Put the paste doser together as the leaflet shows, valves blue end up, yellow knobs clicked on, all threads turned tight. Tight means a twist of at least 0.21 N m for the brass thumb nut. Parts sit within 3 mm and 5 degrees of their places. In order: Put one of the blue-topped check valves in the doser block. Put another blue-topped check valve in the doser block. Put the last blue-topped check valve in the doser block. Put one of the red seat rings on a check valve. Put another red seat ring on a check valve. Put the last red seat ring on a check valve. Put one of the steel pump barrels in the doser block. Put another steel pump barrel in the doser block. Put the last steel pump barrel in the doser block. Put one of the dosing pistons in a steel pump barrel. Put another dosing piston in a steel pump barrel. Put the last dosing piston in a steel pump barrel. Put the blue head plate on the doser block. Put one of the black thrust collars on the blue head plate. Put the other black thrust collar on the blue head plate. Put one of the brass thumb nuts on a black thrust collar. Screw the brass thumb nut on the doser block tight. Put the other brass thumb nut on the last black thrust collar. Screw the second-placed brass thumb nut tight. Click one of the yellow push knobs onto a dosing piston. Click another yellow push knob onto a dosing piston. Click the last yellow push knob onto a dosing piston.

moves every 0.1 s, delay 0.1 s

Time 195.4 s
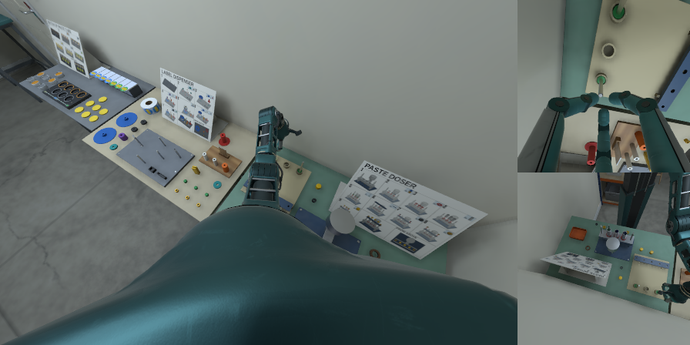C561 R523679389500600499427499432020t500482652i516509652m484509652e503620311

hold
hold
hold
hold
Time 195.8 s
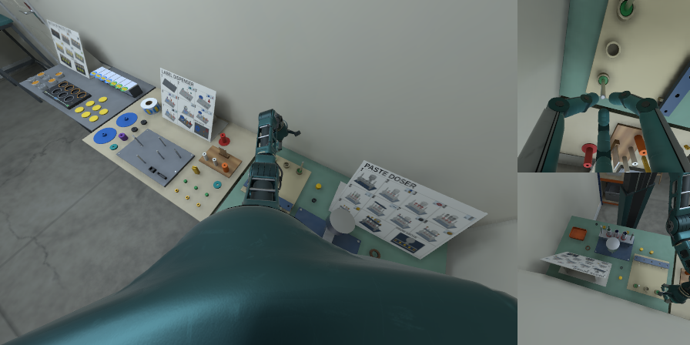C561 R522681390501600500429500429020t500482652i516509652m484509652e503620312

R502508501
R502516501
R501520501
R500521501
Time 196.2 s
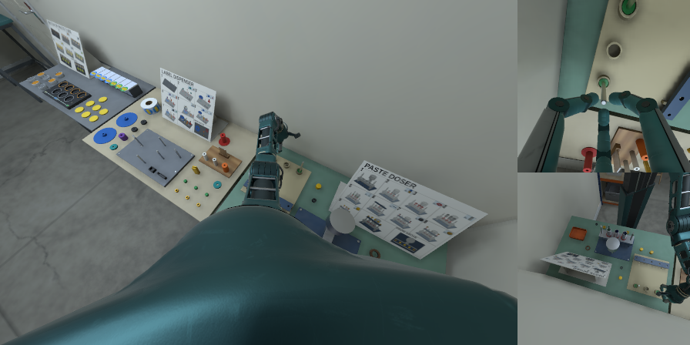C561 R523686390500600500429500429020t500482652i516509652m484509652e504619312

R500521500500500501500
R500519500
R500514500
R500509500
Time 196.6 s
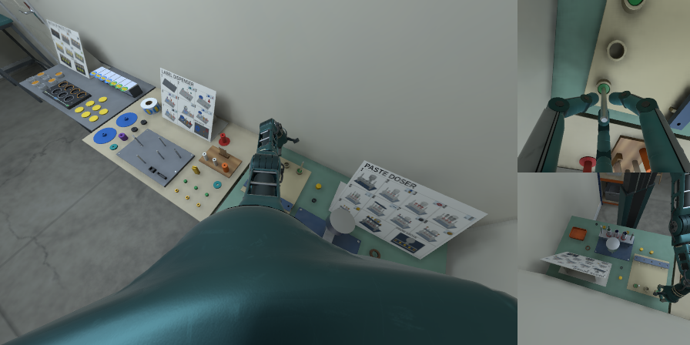C561 R523694390500600499429499429020t500482652i516509652m484509652e504615316

R500505500
hold
hold
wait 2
Rt500504500i496497500m504498500
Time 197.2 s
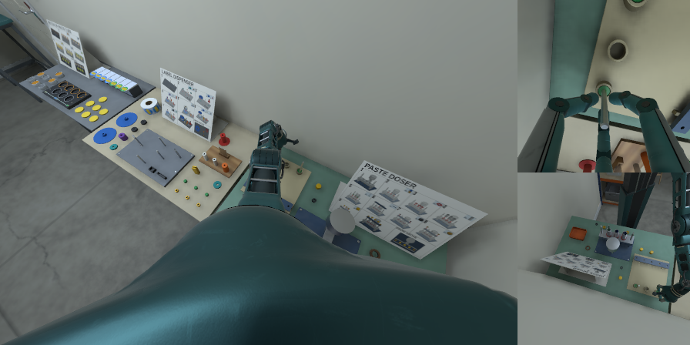C561 R523697390500600500429500429020t500482652i516509652m484509652e505612318

hold
Rt500504500i496497500m504498500
Rt500504500i495497500m504498500
Rt500504500i495497500m504498500
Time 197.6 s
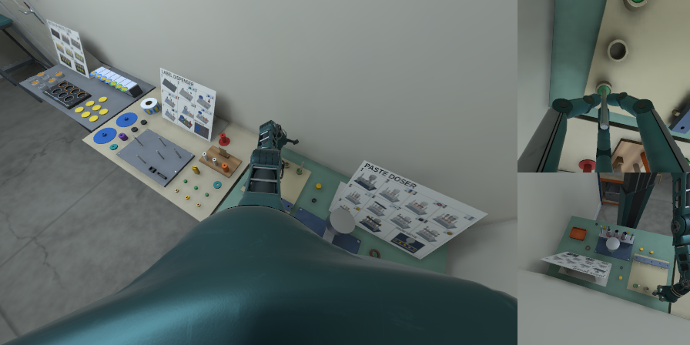C561 R523697390500600500429500429011t500487652i511507653m487507652e505612318

Rt500504500i495497500m504498500
Rt500501500i498499499m501499499
Rt500505497i491495494m508495495
Rt500510494i485491490m515492491
Rt500513492i481489487m518489488
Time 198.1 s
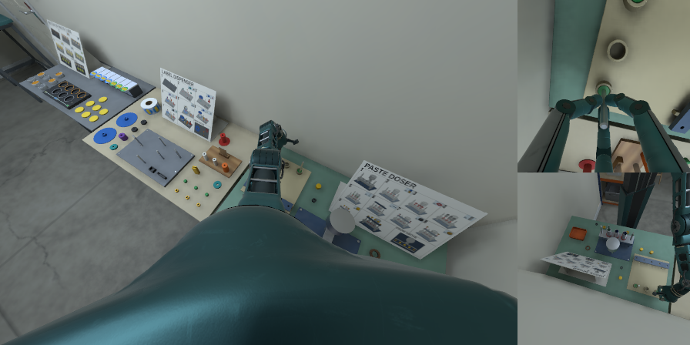C561 R523697390500600500429500429006t500489653i509505653m489506653e505612318

Ri482490488
hold
hold
hold
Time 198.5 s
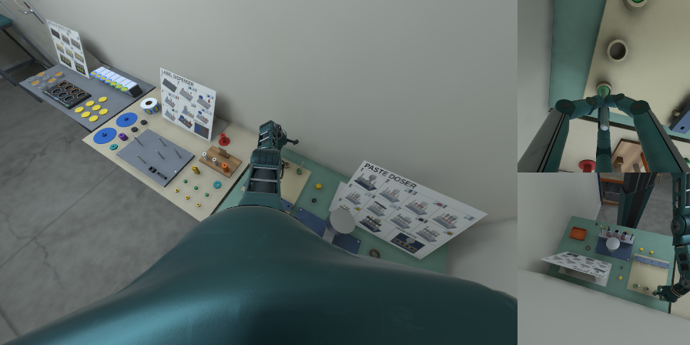C561 R523697390500600500429500429004t500490651i508505652m490506652e505612318

R500497500e500498500
R500491500e500492500
R500483500e499486499
R500477500e499486496
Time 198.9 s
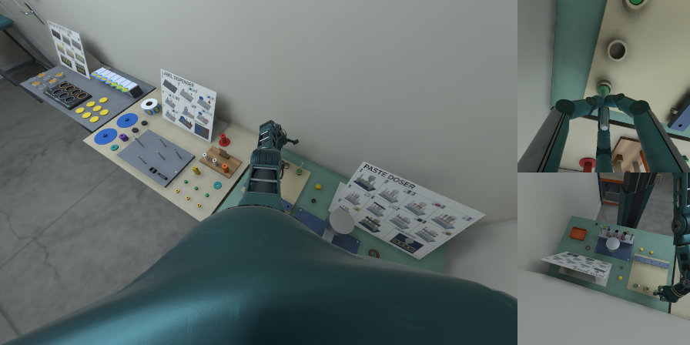C561 R523697390500600500429499429004t500490651i508505652m490506652e505613317

R500474499e499489494
R500477499e499486496
R500481500e500480500
R500488500e500471507
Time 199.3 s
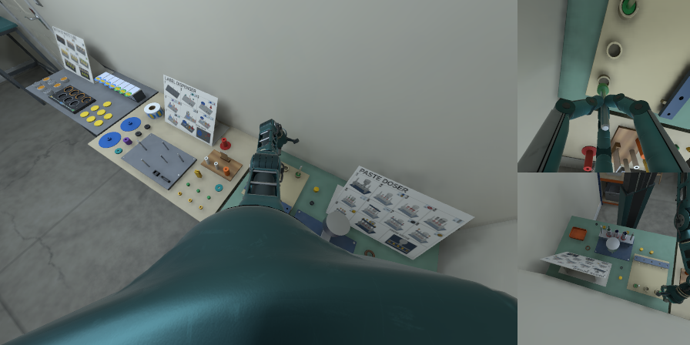C561 R523695390500600500429500429004t500491651i508505652m490506652e504616316

Re500480506
R500499500
hold
hold
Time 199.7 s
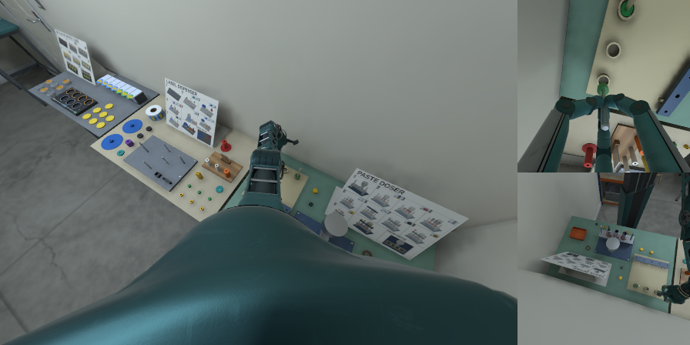C561 R523697390500600500429500429004t500491651i508505652m490506652e505612317

hold
R502496494500501499500
R503492487500502499500
R504490480500503500500
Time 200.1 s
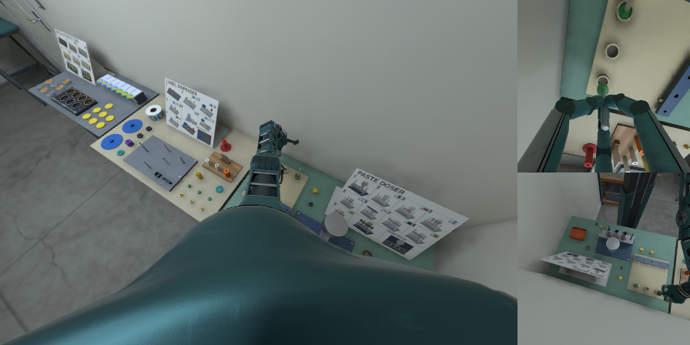C561 R524696388501600500429500430004t500491651i508505652m490506652e504616315

R506487473500505500500
R508485465500506500500
R510484460500507500500
R512483455500508500500
